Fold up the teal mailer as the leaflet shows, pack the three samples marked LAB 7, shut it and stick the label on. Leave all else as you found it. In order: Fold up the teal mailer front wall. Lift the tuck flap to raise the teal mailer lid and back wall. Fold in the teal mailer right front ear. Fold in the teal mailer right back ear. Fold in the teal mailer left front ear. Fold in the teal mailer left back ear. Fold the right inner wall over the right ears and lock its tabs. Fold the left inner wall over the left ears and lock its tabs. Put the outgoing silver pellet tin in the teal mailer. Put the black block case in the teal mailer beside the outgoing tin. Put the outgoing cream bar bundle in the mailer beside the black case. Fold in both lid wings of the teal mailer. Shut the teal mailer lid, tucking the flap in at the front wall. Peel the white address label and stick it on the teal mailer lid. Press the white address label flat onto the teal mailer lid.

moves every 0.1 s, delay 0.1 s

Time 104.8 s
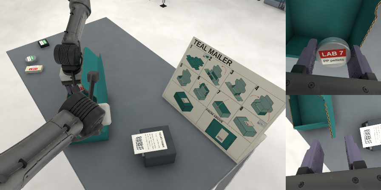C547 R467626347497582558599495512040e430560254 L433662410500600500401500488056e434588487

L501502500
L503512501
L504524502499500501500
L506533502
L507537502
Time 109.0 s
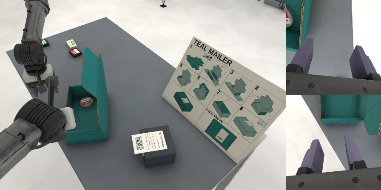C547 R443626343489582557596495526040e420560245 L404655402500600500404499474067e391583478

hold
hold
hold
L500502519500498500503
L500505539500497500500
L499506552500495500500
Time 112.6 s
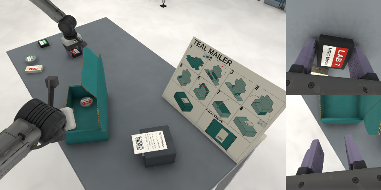C547 R443626343489582557596495526040e420560245 L405685506500600501424500435060e350579507

L500499500500500500495
hold
L500500500500500500495
hold
L500500500500500500495
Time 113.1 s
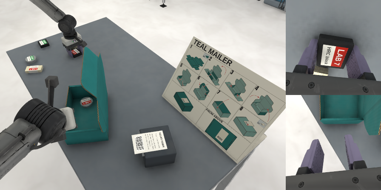C547 R443626343489582557596495526040e420560245 L405685506500600501424500434052e349579507

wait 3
L499482494
L498465485500501500500
L499464471500503500500e488478508
L500473456500506500500e499486503
L503482446500507500500
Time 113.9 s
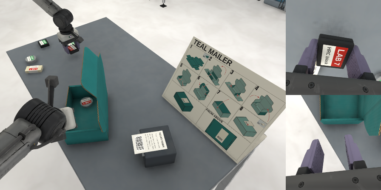C547 R443626343489581557596495526040e420560245 L404673497500600501422501437052e345573510

L505488445499507501500
L507492445499508501500
L510492446500509500500
L511492446500509500500e529504489
L512492446500509500500e533504486
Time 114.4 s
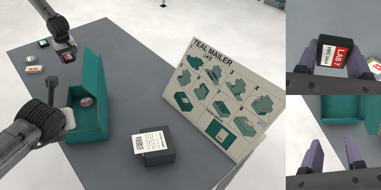C547 R443626343489582557596495526040e420560245 L408667468500600501414500449052e353573507

L513492447500510500500e535505483
L515492446499510500500
L516491446499510500500
L516491447500509500500
L517492447500509500500
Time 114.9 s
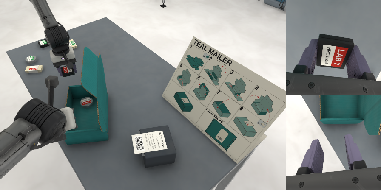C547 R443626343489582557596495526040e420560245 L415663439500600500406500465052e371576498

L519492448500509500500e539503468
L520492449500509500500e538501465
L522491450500508500500e535502463
L524493450499507500500e533504460
L526496452499507500500e530504459
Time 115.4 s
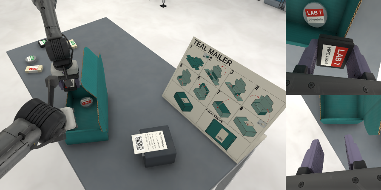C547 R443626343489582557596495526040e420560245 L425659411500600501402500481052e391578480

L525504459500505499500
L521511469500503499500
L511510484
hold
hold
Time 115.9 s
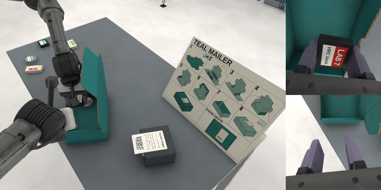C547 R443626342489582557596495526040e420560245 L435662395500600500401500487052e402582462

hold
L502512500500501500500
L504525500
L505535500
L507537501500500500500
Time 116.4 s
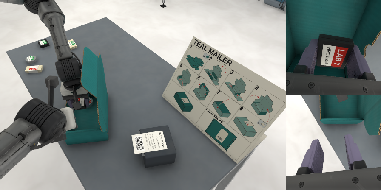C547 R443626343489582557596495526040e420560245 L436669395500600500401500488052e402586460

L506534502
L504527501e499513488
L502519500
L501512500500500500510
L500506501500500500509
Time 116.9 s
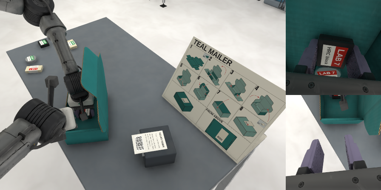C547 R443626343489582557596495526040e420560245 L439684396500600500401500488052e401594454

hold
hold
hold
hold
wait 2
L499479499
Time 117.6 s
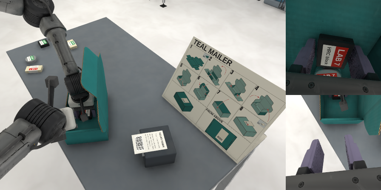C547 R443626343489582557596495526040e420560245 L439685396500600500401500488061e400595454

L497459499500499500497
L492448501500495500500
L482452503500490501500e500473524
L469462510500485500500
L460475518500483500500
